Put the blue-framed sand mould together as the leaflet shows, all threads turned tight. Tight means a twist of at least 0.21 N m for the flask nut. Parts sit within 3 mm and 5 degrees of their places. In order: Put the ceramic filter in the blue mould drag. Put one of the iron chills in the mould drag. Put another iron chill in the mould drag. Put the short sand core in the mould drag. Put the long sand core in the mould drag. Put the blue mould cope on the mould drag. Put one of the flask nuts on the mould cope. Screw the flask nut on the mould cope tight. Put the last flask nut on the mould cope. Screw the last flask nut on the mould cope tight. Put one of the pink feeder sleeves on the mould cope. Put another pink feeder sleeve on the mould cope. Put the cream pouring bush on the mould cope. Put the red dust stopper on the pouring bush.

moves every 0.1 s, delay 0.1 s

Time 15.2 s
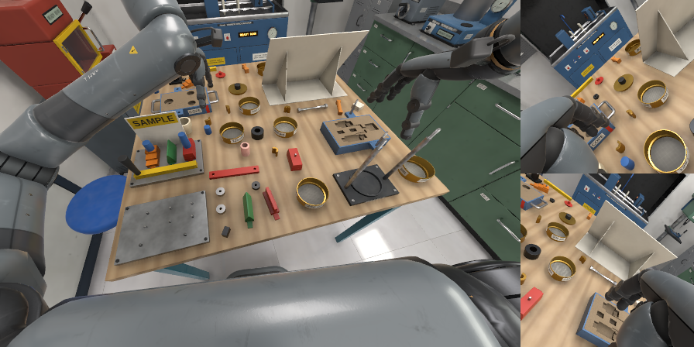C556 R569557328500600500490500600096t517487622i529606624m506607625r482607621e628551249 L462568366500600499510500400096t517513622i529394623m506393625r482393621e398558291 E494556

hold
Re499506505
Re498518513
R501500500e496526518
Re494529521
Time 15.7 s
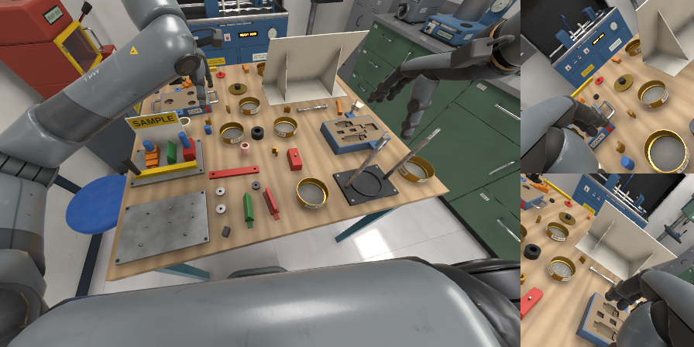C556 R570557328500600500490500600096t517487622i529606624m506607625r482607621e627558253 L462568366500600499510499400096t517513622i529394623m506393625r482393621e398558291 E494556

Re491530524
Re488530526
Re485530527
R500500500e482530528
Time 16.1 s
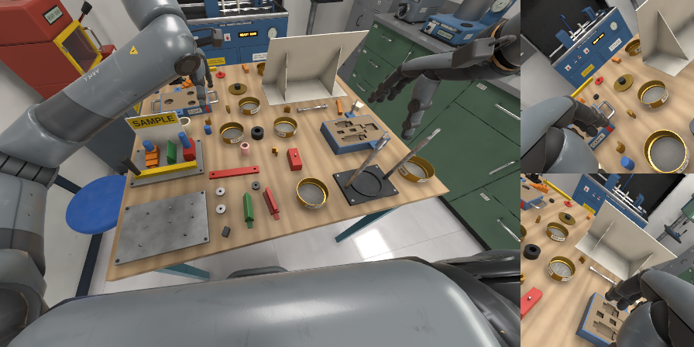C556 R569558328500600500490500600096t517487622i529606623m506607625r482607621e622571264 L462568366500600499510500400096t517513622i529394623m506393625r482393621e398558291 E494556

Re482525525
hold
hold
hold
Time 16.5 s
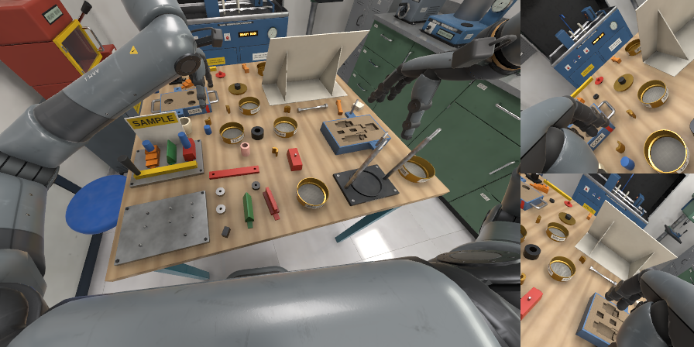C556 R569557328500600500490500599096t517487622i529606623m506607625r482607621e617577271 L462568366500600499510499400096t517513622i529394623m506393625r482393621e398558291 E494556

R500499499 L500499499
R500495500e499497501 L500495500e500496500
R500488500e498490501 L500488500e500488500
R500480500e499481500 L500480500e500480500
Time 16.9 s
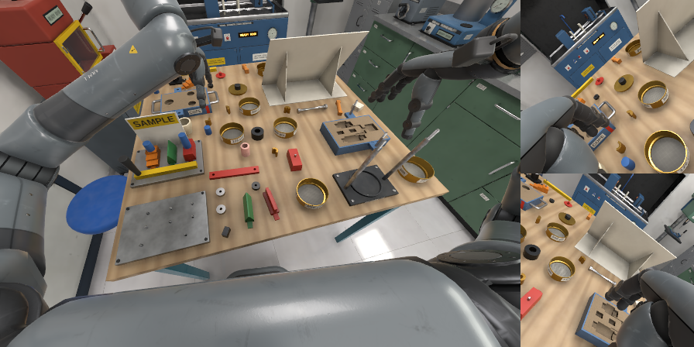C556 R569557328500600500490500599096t517487622i529606623m506607625r482607621e617578271 L462568366500600499510499400096t517513622i529394623m506393625r482393621e398559291 E494556

R500476499e501476500 L500476499e500476500
R500475499e501475501 L500474499e500476501
R500478500e500478501 L500478500e500479500
R500484500e499483498 L500484501e499482499
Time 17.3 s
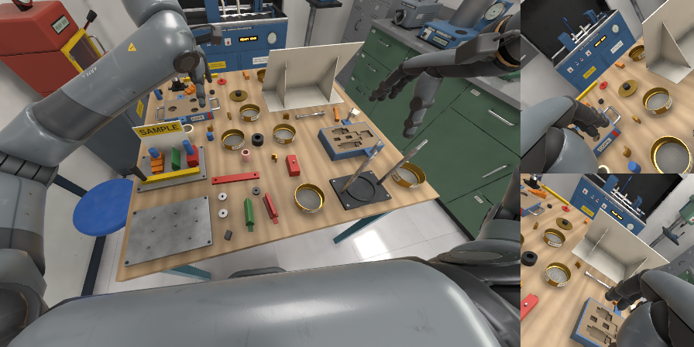C556 R569556328500600500490500600096t517487622i529606623m506607625r482607621e617577272 L462567366500600499510500400096t517513622i529394623m506393625r482393621e398557292 E494556

R500492500 L500493500
R500498500
hold
hold
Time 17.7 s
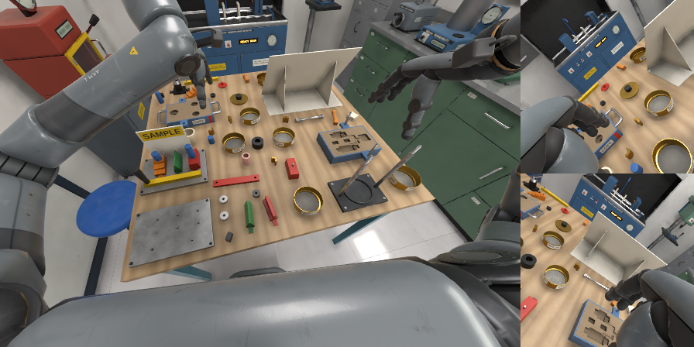C556 R569557328500600500490500599096t517487622i529606623m506607625r482607621e617578271 L462568366500600499510499400096t517513622i529394623m506393625r482393621e398558291 E494556

hold
hold
L500499500 B500500497
B500500491
B500500483
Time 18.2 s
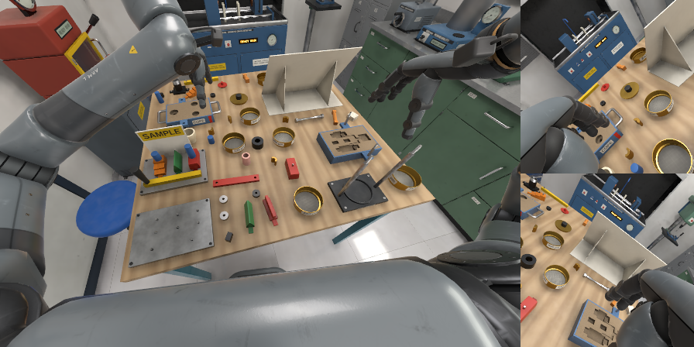C556 R569557328500600500490500599096t517487622i529606623m506607625r482607621e617577271 L462568366500600499510499400096t517513622i529394623m506393625r482393621e398558292 E494556

B500500475
B500500468
R501500499 B500500462
R501500499 L501500500 B500500457
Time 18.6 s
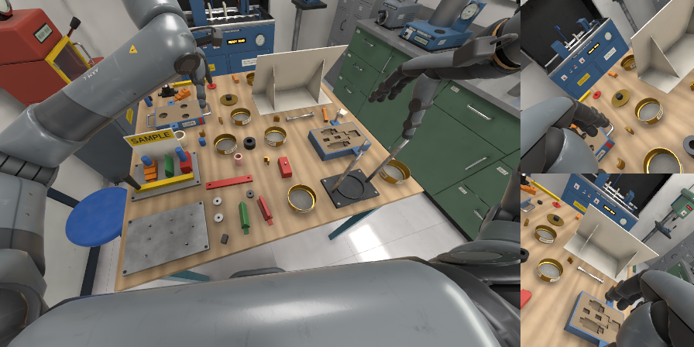C556 R569557328500600500490500599096t517487622i529606623m506607625r482607621e618577269 L462568366500600499510499400096t517513622i529394623m506393625r482393621e399558293 E494556

B500500451
B500500446
L501499500 B500500440
R501500499500501500500 B500500435
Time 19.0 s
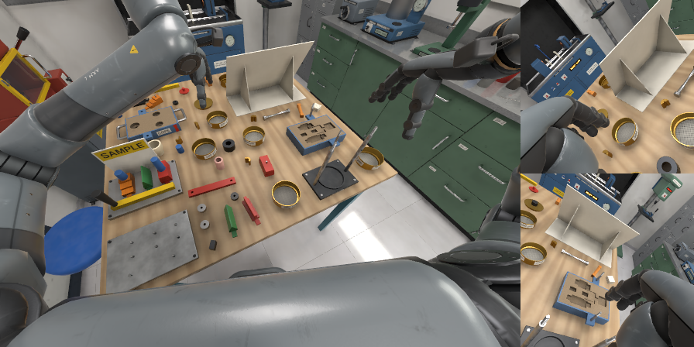C556 R570557328500600500490500599096t517487622i529606623m506607625r482607621e618578268 L462568366500600499510499400096t517513622i529394623m506393625r482393621e400558294 E494556

B500500431
L501500499 B500500427
B500500424
B500500420
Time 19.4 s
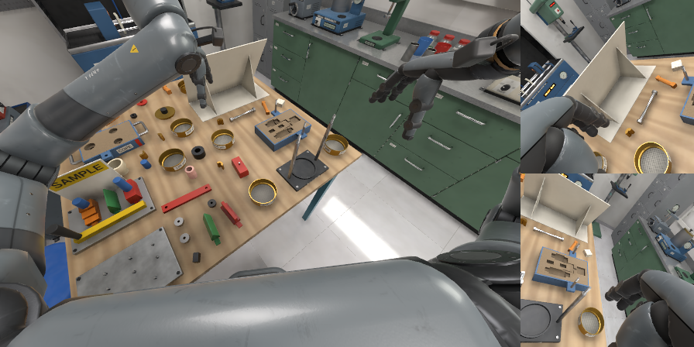C556 R570557328500600500491500600096t517487622i529606623m506607625r482607621e617578271 L462568366500600499510499400096t517513622i529394623m506393625r482393621e398558291 E494556

B500500418
B500500416
R501499499 B500500415
B500500414
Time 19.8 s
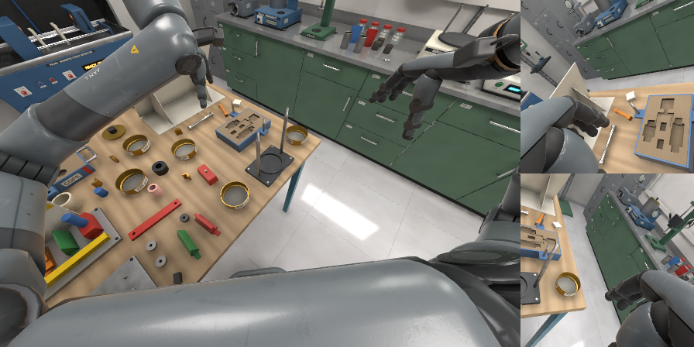C556 R570557328500600500491500600096t517487622i529606623m506607625r482607621e618577267 L462568366500600499510499400096t517513622i529394623m506393625r482393621e400558295 E494556

B500500414
B500500415
L500499500 B500500417
B500500419
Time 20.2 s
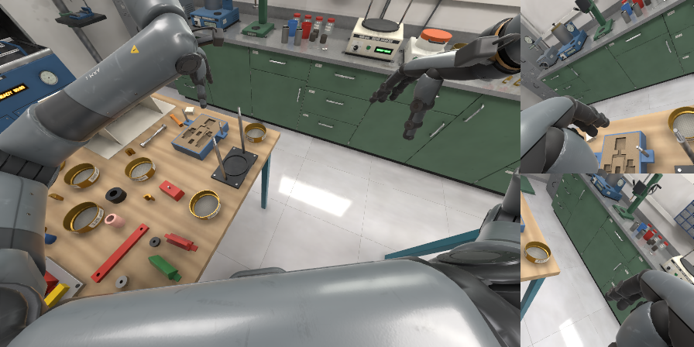C556 R570557328500600500491500600096t517487622i529606623m506607625r482607621e618577267 L462568366500600499510499400096t517513622i529394623m506393625r482393621e400558295 E494556

B500500421
R499500500 B500500424
B500500428
B500500432
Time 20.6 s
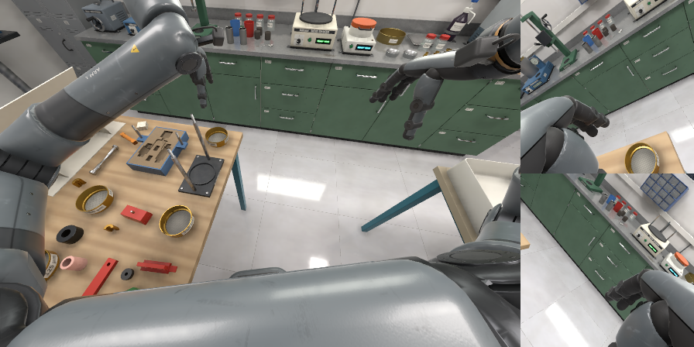C556 R570557328500600500491500600096t517487622i529606623m506607625r482607621e618577268 L462568366499600499510499400096t517513622i529394623m506393625r482393621e400558294 E494556

L499500499 B500500436
B500500442
B500500447
B500500454
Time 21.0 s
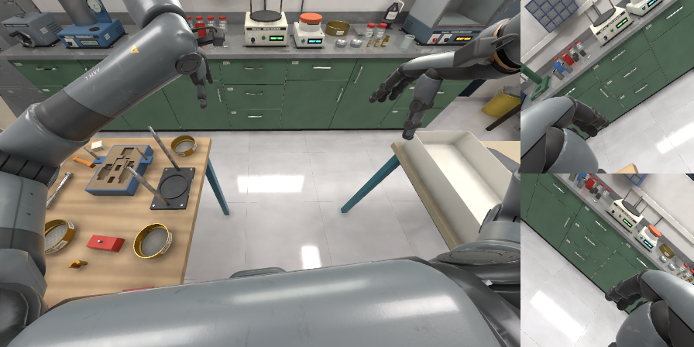C556 R570557328500600500491500600096t517487622i529606623m506607625r482607621e617577271 L462568366499600499510499400096t517513622i529394623m506393625r482393621e398558291 E494556

L499500500 B500500459
B500500466
R499500500 B500500472
L499500499 B500500479
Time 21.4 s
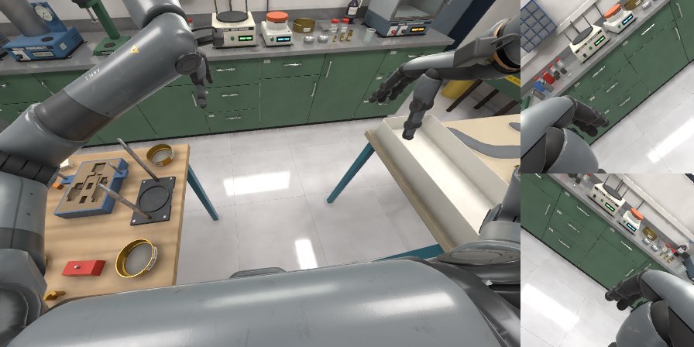C556 R570557328500600500491500600096t517487622i529606623m506607625r482607621e617577270 L462568366499600499510499400096t517513622i529394623m506393625r482393621e398558292 E494556

R498499500 L498500499 B500500486
R498499501500499500500 B500500493
hold
hold
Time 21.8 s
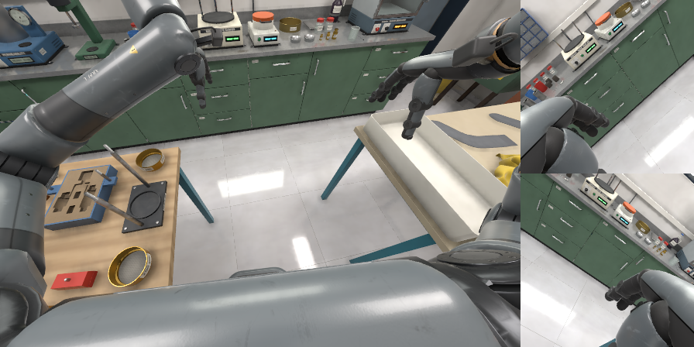C556 R569557328500600500490500600096t517487622i529606623m506607625r482607621e617577271 L462568366499600499510499400096t517513622i529394623m506393625r482393621e398558291 E494556

hold
hold
hold
B504500500
B510500500
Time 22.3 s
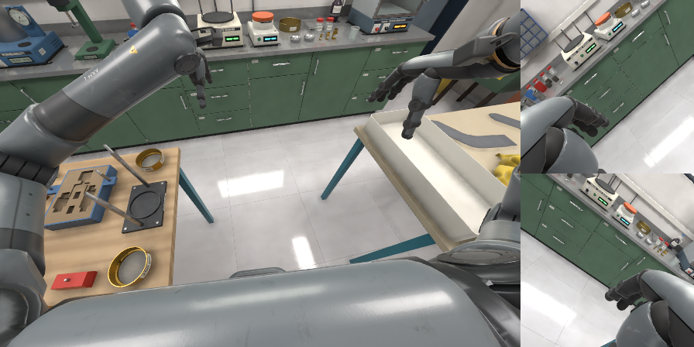C556 R569557328500600500490500599096t517487622i529606623m506607625r482607621e617577271 L462568366500600499510499400096t517513622i529394623m506393625r482393621e398558291 E494556

B516500500
B522500501
B529500501
B535500501
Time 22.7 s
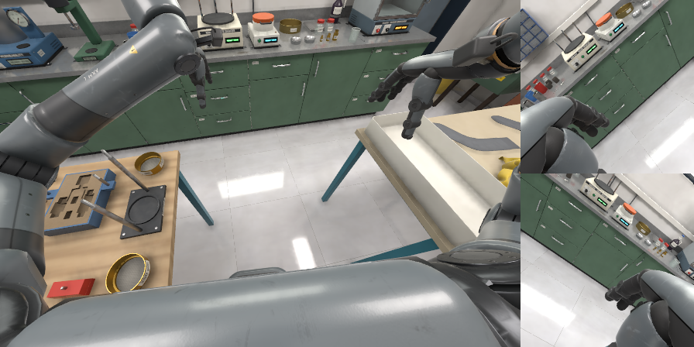C556 R569557328500600500490500599096t517487622i529606623m506607625r482607621e617577272 L462568366500600500510500400096t517513622i529394623m506393625r482393621e398558292 E494556

B540500501
B545500502
B550500502
B555500502
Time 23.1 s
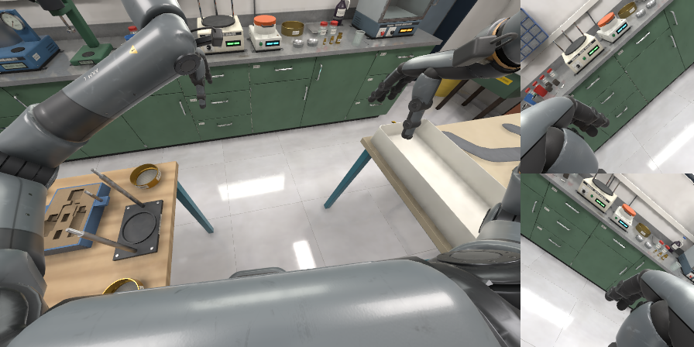C556 R569557328500600500490500599096t517487622i529606623m506607625r482607621e617577272 L462568366500600500510500400096t517513622i529394623m506393625r482393621e398558292 E494556

B559500502
B563500502
B566500503
B568500503
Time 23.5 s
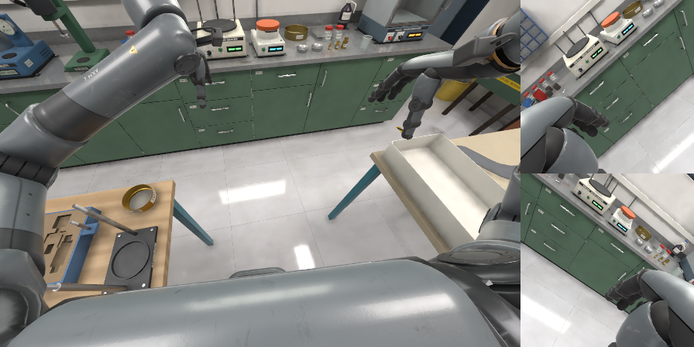C556 R569557328500600500490500599096t517487622i529606623m506607625r482607621e616577275 L462568366500600500510500400096t517513622i529394623m506393625r482393621e397558295 E494556

B569500503
B571500502
B572500502
B572500503
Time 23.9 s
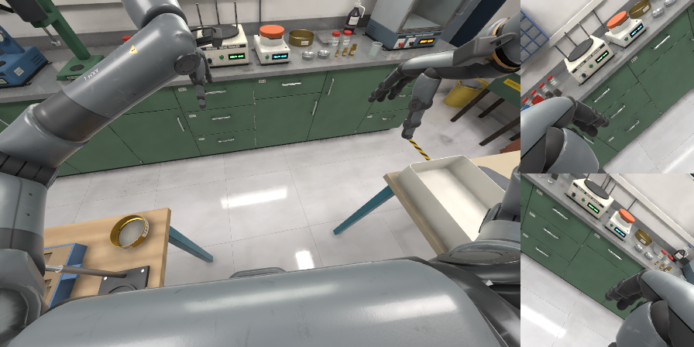C556 R569557328500600500490500599096t517487622i529606623m506607625r482607621e616577275 L462568366500600499510500400096t517513622i529394623m506393625r482393621e397558295 E494556

B572500503
B571501503
B570500502
B568500501
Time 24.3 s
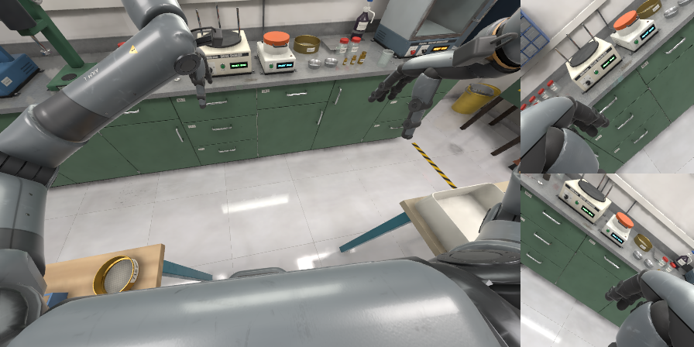C556 R569557328500600500490500599096t517487622i529606623m506607625r482607621e616577275 L462568366500600499510499400096t517513622i529394623m506393625r482393621e397558295 E494556

B565500500
B562500502
B558500502
B553500502
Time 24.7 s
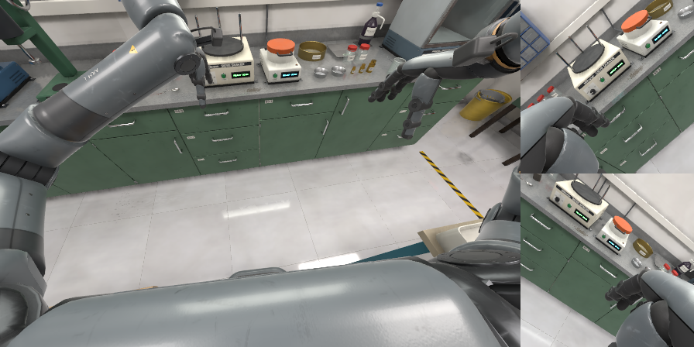C556 R569557328500600499490500599096t517487622i529606623m506607625r482607621e617577271 L462568366500600499510499400096t517513622i529394623m506393625r482393621e398558291 E494556

B549500502
B544500502
B539500502
B533500501
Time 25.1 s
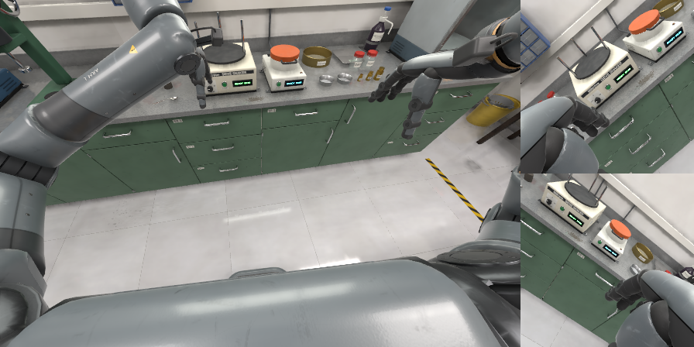C556 R569557328500600499490501599096t517487622i529606623m506607625r482607621e617577273 L462568366500600499510499400096t517513622i529394623m506393625r482393621e397558293 E494556

B527500501
B521500500
B515500500
B509500500
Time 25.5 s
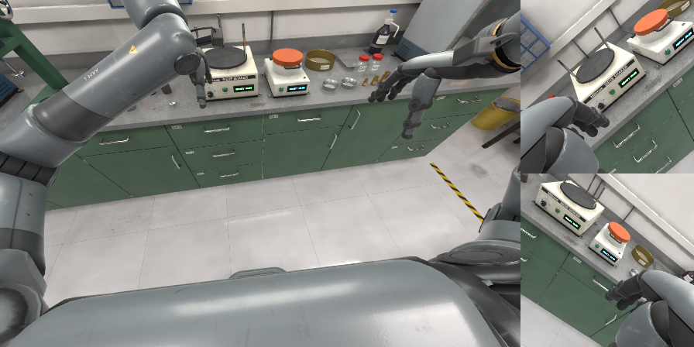C556 R569557328500600499490501599096t517487622i529606623m506607625r482607621e617577271 L462568366500600499510499400096t517513622i529394623m506393625r482393621e398558291 E494556

hold
B502500504
B505500511
B509500519
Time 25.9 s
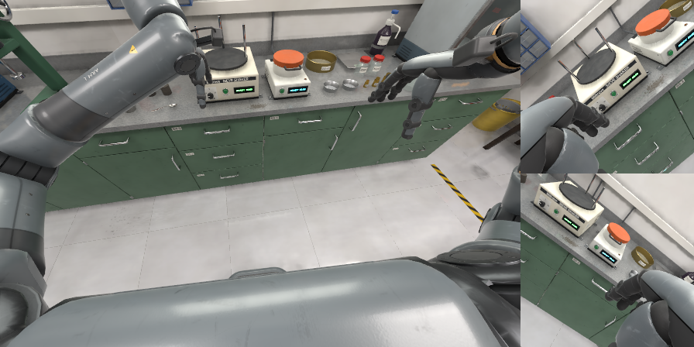C556 R569557328500600500490500599096t517487622i529606623m506607625r482607621e616577273 L462568366499600500510500400096t517513622i529394623m506393625r482393621e397558292 E494556

B513501526
R498501504 L498502503 B516501532
R498500502 L498501501 B519501538
B522501543
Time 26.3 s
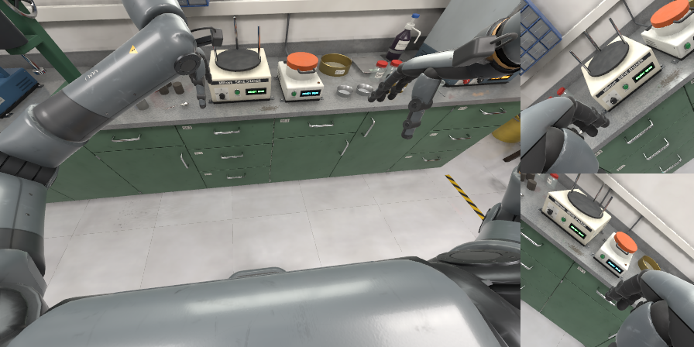C556 R569557328500600500490500599096t517487622i529606623m506607625r482607621e616577274 L462568366499600499510499400096t517513622i529394623m506393625r482393621e396558290 E494556

L499499499 B525501549
B528502554
B530502559
L498501501 B533502563
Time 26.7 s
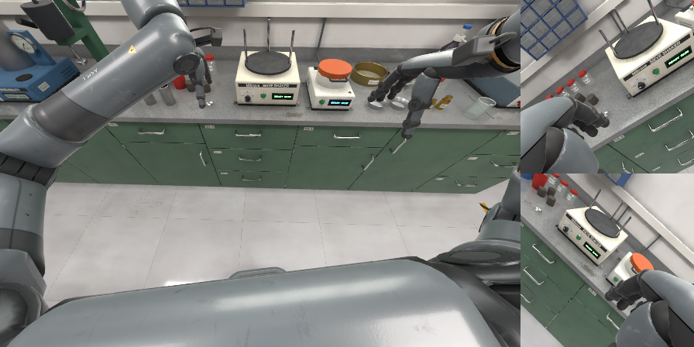C556 R569557328500600500490500599096t517487622i529606623m506607625r482607621e615577276 L462568366499600500510500400096t517513622i529394623m506393625r482393621e395558291 E494556

R498500501 B535502566
B537503571
B538503575
B539503577
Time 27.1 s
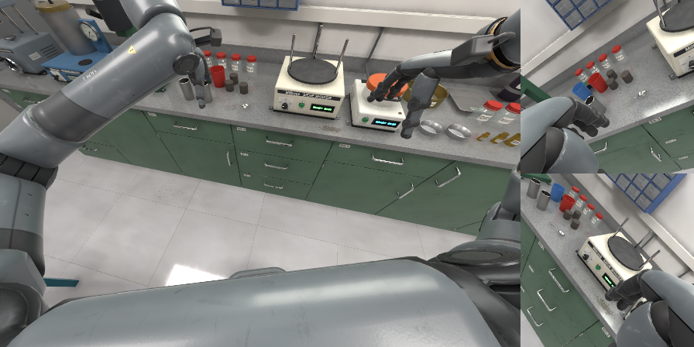C556 R569557328500600500490500599096t517487622i529606623m506607625r482607621e615577277 L461568366499600499510500400096t517513622i529394623m506393625r482393621e395558290 E494556

B541503578
B542504581
B543504583
L498500500 B543504583
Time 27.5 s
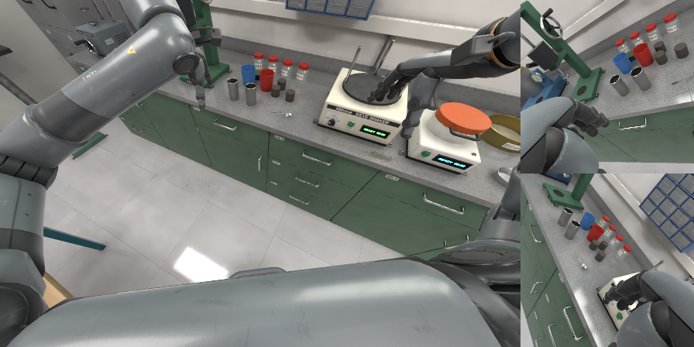C556 R569557328500600500490500599096t517487622i529606623m506607625r482607621e614577278 L461568366499600499510499400096t517513622i529394623m506393625r482393621e394558290 E494556

B543504582
B543504583
B542504582
B541504580
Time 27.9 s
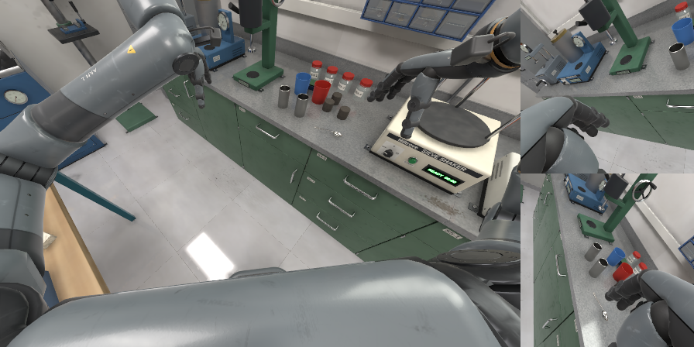C556 R569557328500600499490501599096t517487622i529606623m506607625r482607621e617577271 L461568366500600499510499400096t517513622i529394623m506393625r482393621e397558291 E494556

B540504578
B540504576
B538504573
B536503569
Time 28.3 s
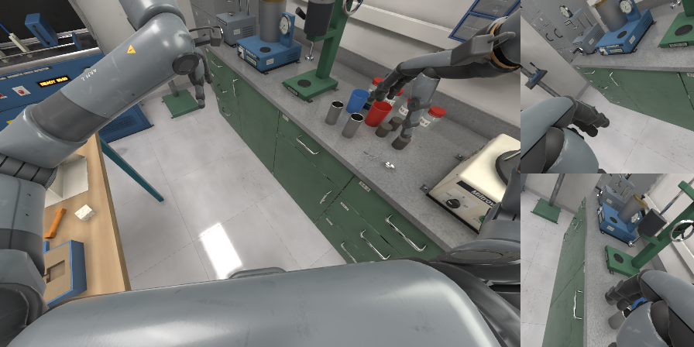C556 R569557328500600500490500599096t517487622i529606623m506607625r482607621e615577277 L461568366500600499510499400096t517513622i529394623m506393625r482393621e395558290 E494556

L500500499 B534503564
B532503561
B530503557
B528502550
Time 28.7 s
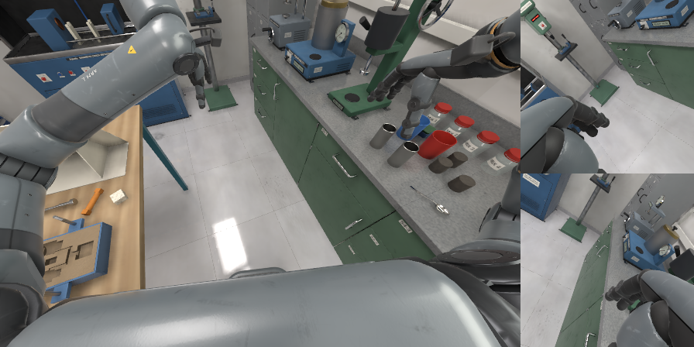C556 R569557328500600499490501599096t517487622i529606623m506607625r482607621e615577276 L462568366500600499510499400096t517513622i529394623m506393625r482393621e395558290 E494556

B525502543
B521502538
R502499497 L502499498 B518502534
R501499497 B515501527
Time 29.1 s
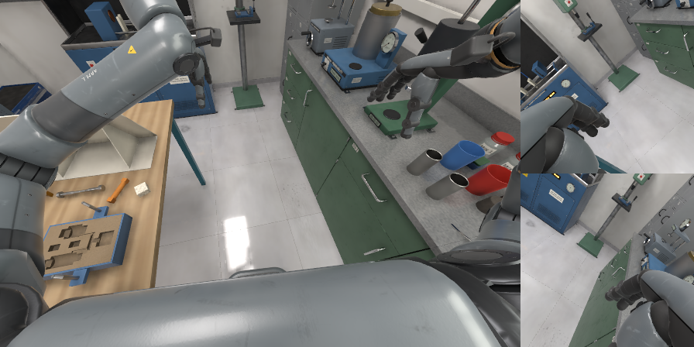C556 R569557328500600499490501599096t517487622i529606623m506607625r482607621e616577273 L462568366500600499510499400096t517513622i529394623m506393625r482393621e396558290 E494556

B513501521
B509501516
L502499500 B506501510
R501500498 B502501505
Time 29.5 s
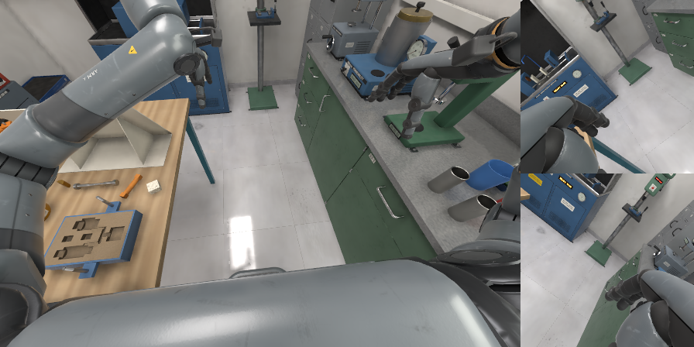C556 R569557328500600499490501599096t517487622i529606623m506607625r482607621e617577271 L462568366500600499510499400096t517513622i529394623m506393625r482393621e398558291 E494556

hold
hold
hold
hold
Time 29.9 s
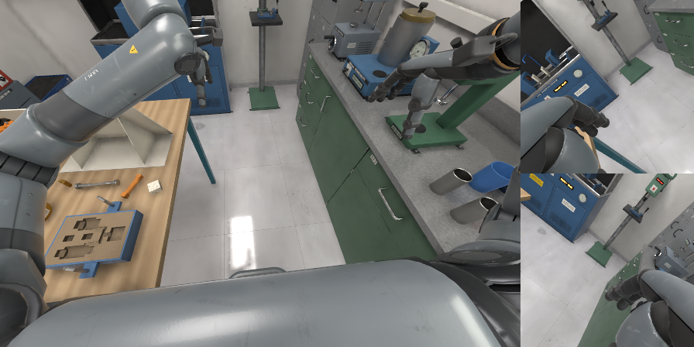C556 R569557328500600500490500599096t517487622i529606623m506607625r482607621e617577272 L462568366499600500510500400096t517513622i529394623m506393625r482393621e397558292 E494556

L499501501
hold
hold
hold
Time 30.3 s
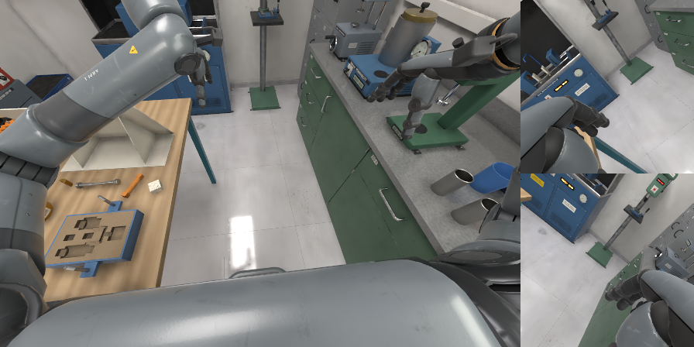C556 R569557328500600500490500599096t517487622i529606623m506607625r482607621e617577271 L462568366500600499510499400096t517513622i529394623m506393625r482393621e398558291 E494556

hold
B500500500
B502500500
B507500500
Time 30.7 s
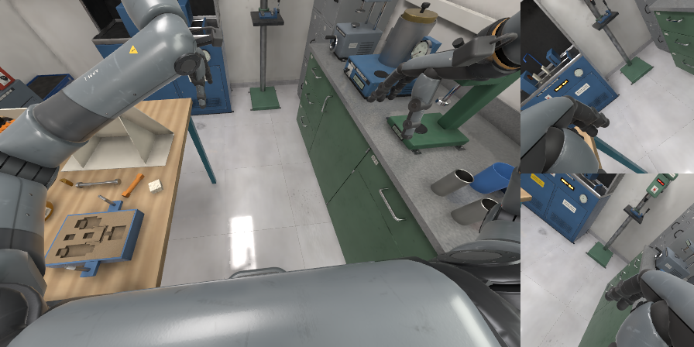C556 R569557328500600500490500599096t517487622i529606623m506607625r482607621e617577271 L462568366500600499510500400096t517513622i529394623m506393625r482393621e398558291 E494556

B513500499
B518500497
B523500495
B529500494
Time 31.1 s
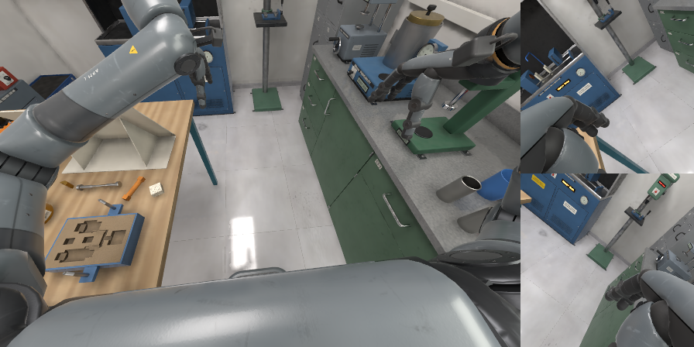C556 R569557328500600500490500599096t517487622i529606623m506607625r482607621e617577270 L462568366500600500510500400096t517513622i529394623m506393625r482393621e398558290 E494556

B535499493
B539499492
B543499493
B548499495
